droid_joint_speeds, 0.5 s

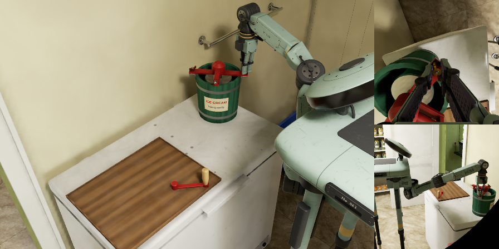R joints 55 121 -91 53 -64 107 100, 772 -256 240, 0 0 -100, -99 14 0, 14. Torso joints 613. Base. Camera -250 749 1067, 65 -44 -62, -59 -81 -4

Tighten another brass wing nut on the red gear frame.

[0.00, -0.04, 0.08, 0.00, -0.08, 0.04, -0.82, 0.59, 0.000, 0.000, 0.000, 0.000]
